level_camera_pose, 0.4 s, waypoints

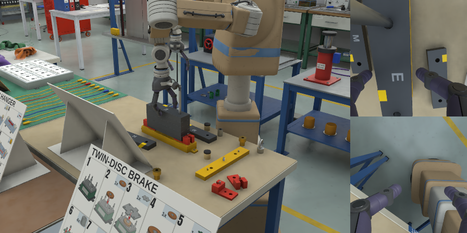R -1 565 1922, 0 100 0, 100 0 -6, 64, tips 0 -19 146, 0 62 147. L -51 576 1356, 2 100 -1, -70 1 -71, 65, tips 0 19 146, 0 -63 147. Base. Camera 1510, 0 40 91, 100 1 0
R500641731500600500600500494064t500500500i500500500 L487644589502600499430501429065t500500500i500500500 B500500500

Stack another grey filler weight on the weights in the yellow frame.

Rt500500499
